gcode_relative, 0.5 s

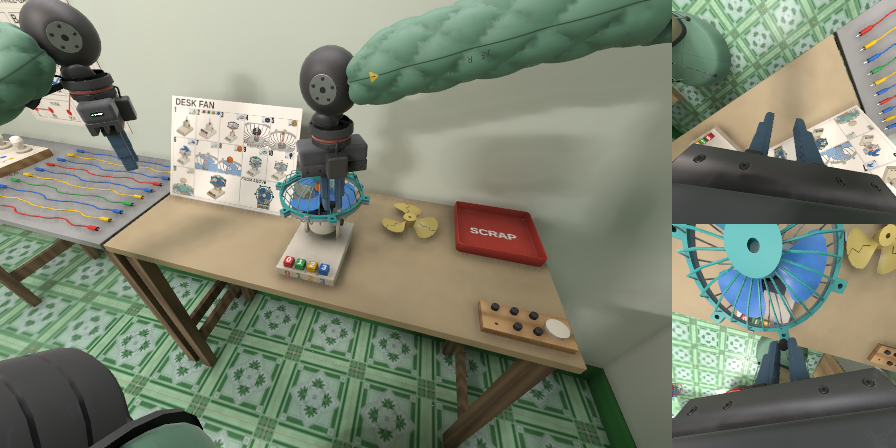R 531 194 201, 0 0 -100, 57 -82 0, 12. L 459 603 247, 0 0 -100, 65 76 0, 28. Camera 138 37 508, 71 27 -65, 36 -93 0

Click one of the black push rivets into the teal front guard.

T1 G91 G1 X-0.7 Y-0.2 Z-10.0 A0.0 B0.0 C0.0 S0.1
T2 G91 G1 X0.2 Y-0.2 Z0.0
